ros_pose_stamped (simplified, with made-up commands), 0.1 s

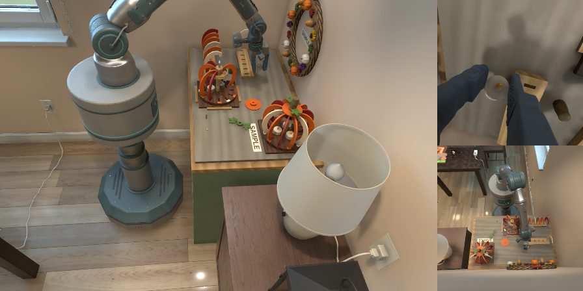R 658 199 900, 17 11 -98, -98 8 -16, 34. Base. Camera 321 -988 1755, 10 63 -77, 99 -8 6
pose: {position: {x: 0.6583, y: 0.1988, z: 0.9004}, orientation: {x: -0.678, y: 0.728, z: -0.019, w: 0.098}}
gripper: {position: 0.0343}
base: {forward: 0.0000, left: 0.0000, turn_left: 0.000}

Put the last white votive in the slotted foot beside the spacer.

pose: {position: {x: 0.6337, y: 0.1693, z: 0.9049}, orientation: {x: -0.520, y: 0.848, z: 0.038, w: 0.100}}
gripper: {position: 0.0000}
base: {forward: 0.0001, left: -0.0001, turn_left: 0.000}
